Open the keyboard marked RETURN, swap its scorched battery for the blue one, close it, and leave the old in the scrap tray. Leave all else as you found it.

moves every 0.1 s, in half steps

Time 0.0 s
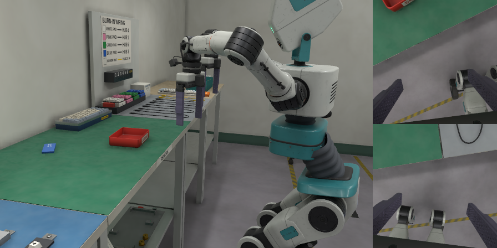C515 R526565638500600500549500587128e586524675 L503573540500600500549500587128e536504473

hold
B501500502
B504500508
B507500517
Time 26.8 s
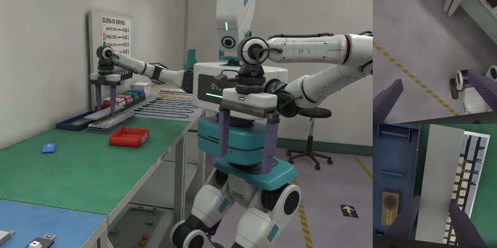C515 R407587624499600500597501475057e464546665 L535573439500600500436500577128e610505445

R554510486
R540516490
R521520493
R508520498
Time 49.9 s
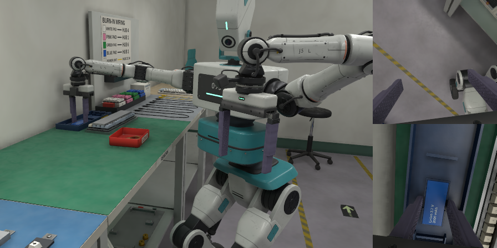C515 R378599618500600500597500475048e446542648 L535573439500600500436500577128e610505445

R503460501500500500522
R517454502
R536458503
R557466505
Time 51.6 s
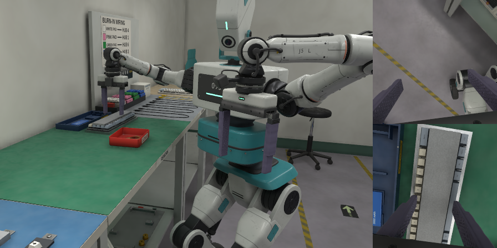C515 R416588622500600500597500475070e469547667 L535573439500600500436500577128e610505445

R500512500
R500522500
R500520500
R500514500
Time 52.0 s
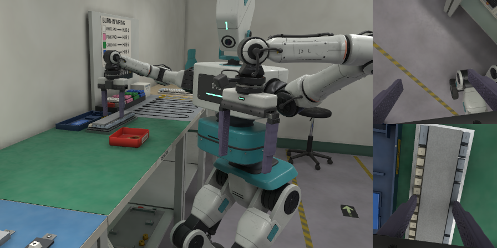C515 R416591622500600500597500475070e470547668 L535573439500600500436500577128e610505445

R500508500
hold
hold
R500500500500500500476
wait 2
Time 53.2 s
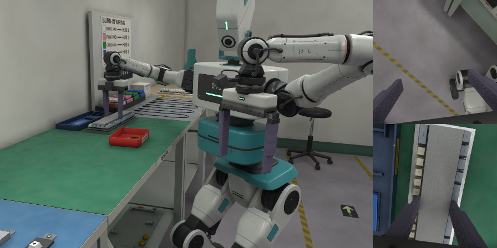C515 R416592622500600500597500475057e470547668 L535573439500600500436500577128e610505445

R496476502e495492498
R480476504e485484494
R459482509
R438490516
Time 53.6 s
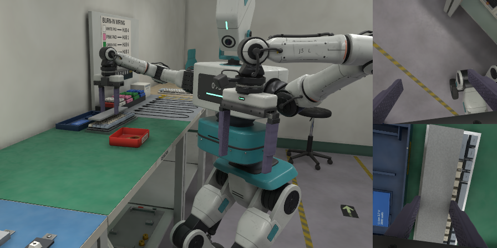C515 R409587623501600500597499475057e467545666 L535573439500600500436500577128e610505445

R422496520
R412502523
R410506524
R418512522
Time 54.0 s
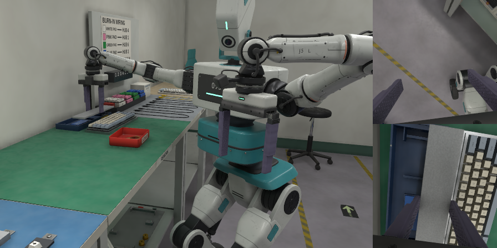C515 R391588628502600500597498475057e456543659 L535573439500600500436500577128e610505445

R432516517
R452522512
R468526508
R484520504
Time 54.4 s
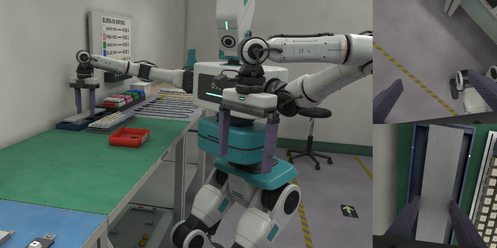C515 R381593630501600500597499475057e450542653 L535573439500600500436500577128e610505445

R496512502
R500506500
R500502500
hold
hold
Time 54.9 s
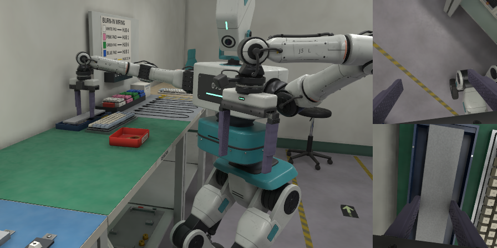C515 R381594630500600500597500475057e451542654 L535573439500600500436500577128e610505445

R500504500
R500510500
R501512502
R500512500
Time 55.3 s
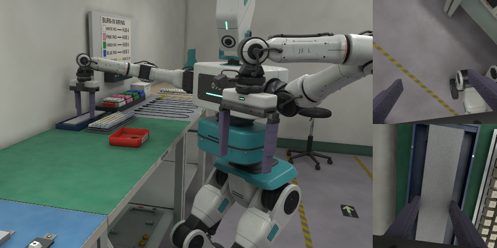C515 R381596630500600500597500475057e451543654 L535573439500600500436500577128e610505445

R500512500498500501500
R500510500
R500506500
hold
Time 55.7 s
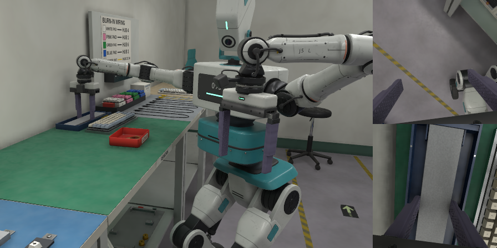C515 R381598630500600500597500475057e451543654 L535573439500600500436500577128e610505445

hold
R499502498500500500514
R499502498500500500513
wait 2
R500500500
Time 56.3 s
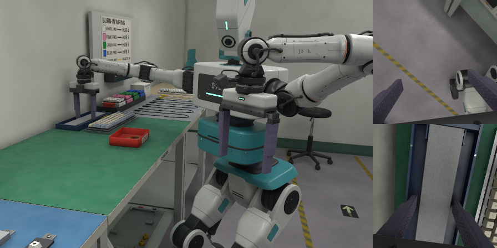C515 R381598630500600500597500475070e451543654 L535573439500600500436500577128e610505445

hold
R500496500
R500480500
R504462500500500500536
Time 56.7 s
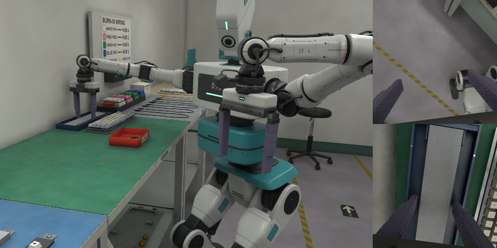C515 R381596630500600500597500475070e451543654 L535573439500600500436500577128e610505445

R527460495
R554466486
R576476481
R591488478
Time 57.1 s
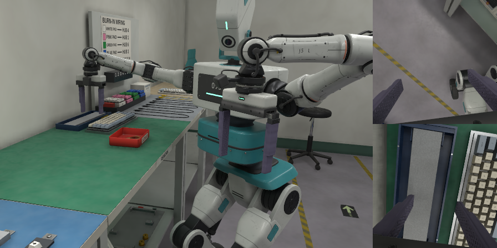C515 R392588628499600500597501475093e457543659 L535573439500600500436500577128e610505445

R591496478e552510540
R584502479e547512531
R572506481e538510523 Le499494503
R556508485e530508518
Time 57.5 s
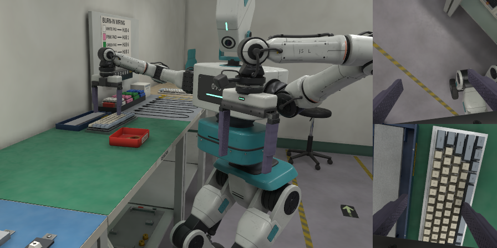C515 R410588623499600501597501475106e467545666 L535573439500600500436500577128e610505445

R538512491
R524512494
hold
hold
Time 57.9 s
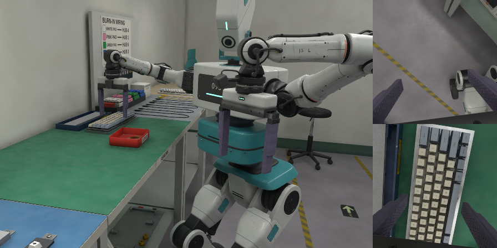C515 R416590622500600500597500475106e470545668 L535573439500600500436500577128e610504446

R500502500
hold
R500502500
R500516500
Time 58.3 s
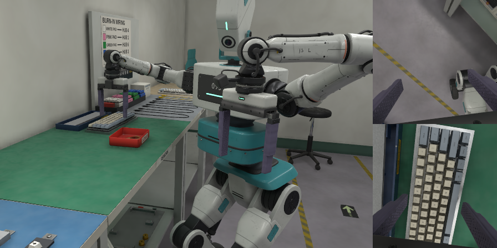C515 R416591622500600500597500475106e470545668 L535573439500600500436500577128e610504445

R500528500
R500524500
R500516500
R500508500
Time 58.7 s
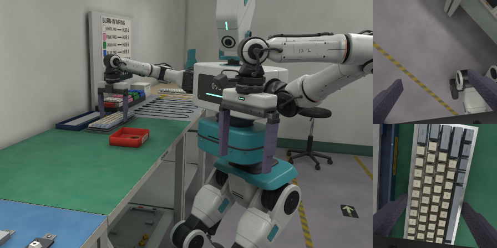C515 R416596622500600500597500475106e472545669 L535573439500600500436500577128e610504445

R500502500
hold
R500500500500500500477
hold
hold
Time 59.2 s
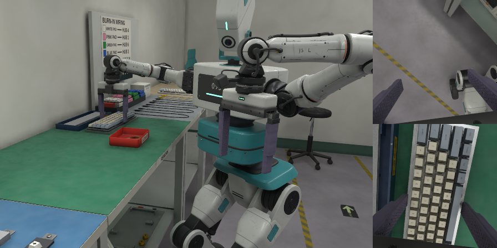C515 R416596622500600500597500475095e472545669 L535573439500600500436500577128e610504445

hold
hold
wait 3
R500488500
R496474502
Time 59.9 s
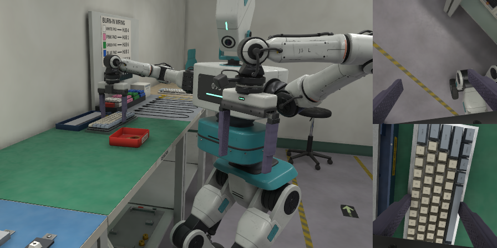C515 R416595622500600500597500475094e472545669 L535573439500600500436500577128e610504445

R481468503
R464468508
R441474514
R424482519
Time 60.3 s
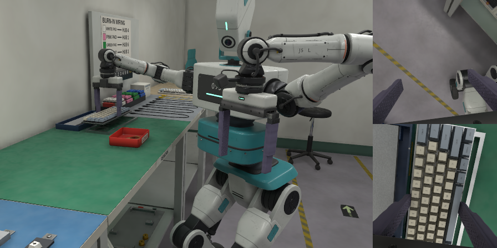C515 R408589624501600500597499475094e466544666 L535573439500600500436500577128e610504446

R414490522
R414496522
R422500520
R432504517
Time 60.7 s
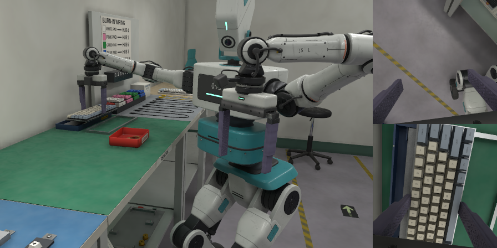C515 R390588628501600500597499475094e455543658 L535573439500600500436500577128e610504446

R448508513
R465512510
R482510505
R496508500
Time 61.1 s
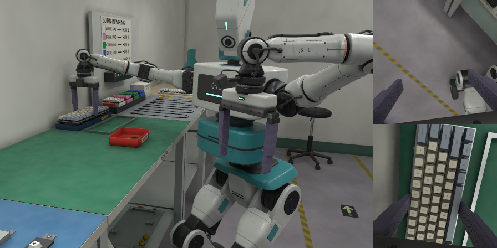C515 R381591630501600500597499475094e450543653 L535573439500600500436500577128e610504445

hold
hold
hold
R501498502
R501500502
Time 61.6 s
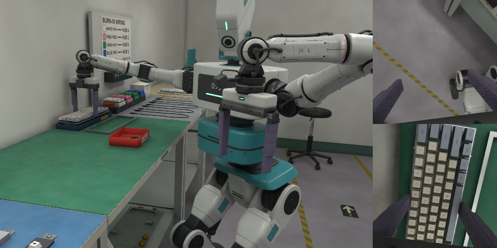C515 R381592630500600500597500475094e450543653 L535573439500600500436500577128e610504445

R500502500
R500502500
R500502500
R500502500
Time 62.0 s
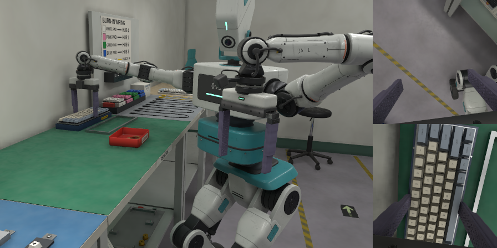C515 R381593630500600500597500475094e450543654 L535573439500600500436500577128e610504446

hold
hold
R500502500498500501514
R500502500498500501512
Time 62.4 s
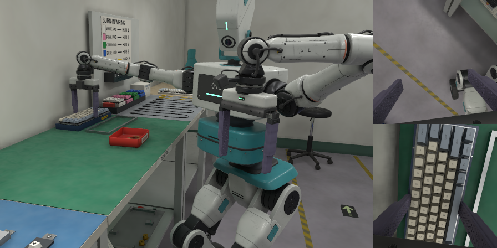C515 R381593630500600500597500475094e451543654 L535573439500600500436500577128e610504446

R500502500500500500500
hold
hold
hold
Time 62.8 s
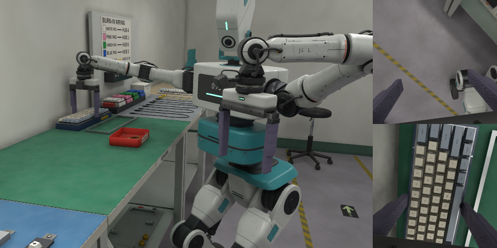C515 R381594630500600500597500475106e451543654 L535573439500600500436500577128e610504446

R500486500
R500462500
R511446496500500500522
R532444492
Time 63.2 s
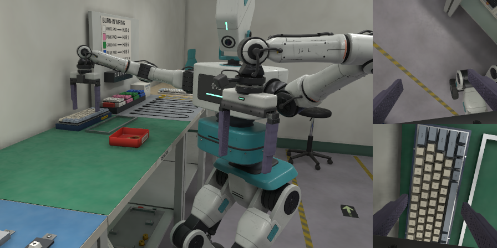C515 R382587630500600500597500475106e450542653 L535573439500600500436500577128e610504446

R557454487
R579472482
R590494476
R592512477e552514540 Le502500499
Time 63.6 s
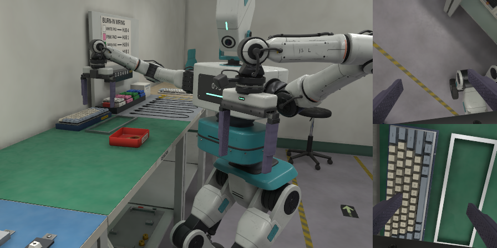C515 R400580626499600501597501475128e458543661 L535573439500600500436500577128e610504445

R584530479
R571546480
R554554486
R534550491
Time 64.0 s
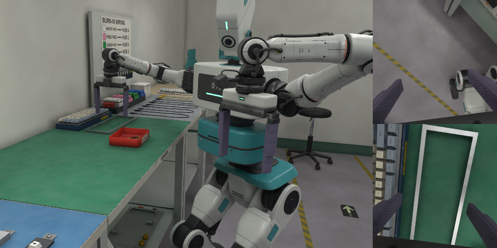C515 R414590622499600500597501475128e469545667 L535573439500600500436500577128e610504445

R518542495
R508532498
R502520499
hold
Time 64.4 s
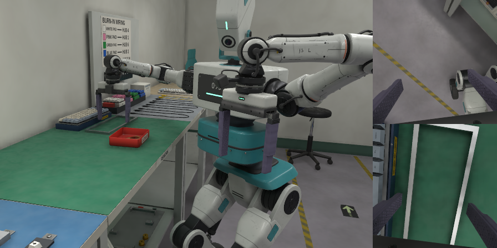C515 R416596622500600500597500475128e472546669 L535573439500600500436500577128e610504445

hold
hold
R500512500
R500522500
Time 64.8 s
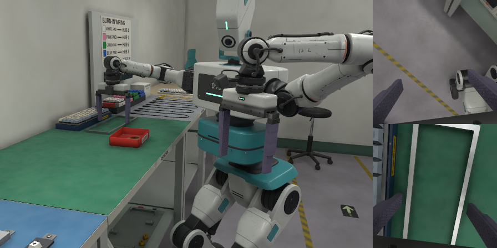C515 R416598622500600500597500475128e472545669 L535573439500600500436500577128e610504445

R500520500
R500514500
R500508500
hold
